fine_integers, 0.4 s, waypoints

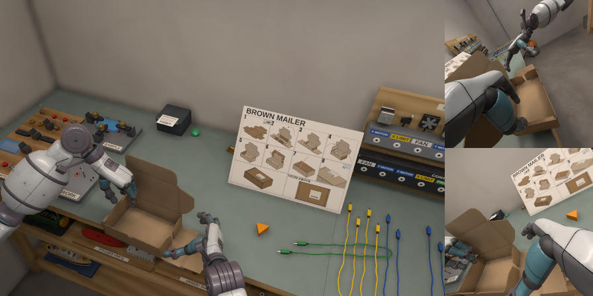R 724 -139 94, 9 87 -48, 98 -17 -12, 119, tips 21 -27 144, 30 143 145, 5 144 146. L 752 99 102, -4 -5 -100, -17 98 -5, 23, tips 21 -27 153, 22 -88 155, 8 -54 94. Base. Camera 195 -451 1009, 69 26 -68, 38 -92 3
72382,-13887,9407,-17471,-13618,-9096,11900,2111,-2717,14370,3031,14275,14550,540,14373,14600,75226,9949,10158,2675,-30868,766,2310,2124,-2745,15310,2240,-8816,15504,834,-5373,9393,0,0,0

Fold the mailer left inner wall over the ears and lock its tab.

72406,-13874,9351,-17471,-13613,-9092,11900,2090,-2714,14371,3024,14202,14583,536,14328,14599,75985,8612,3891,2812,-31109,-108,2276,2140,-2789,15262,2197,-8902,15458,831,-5406,9342,8,-36,1
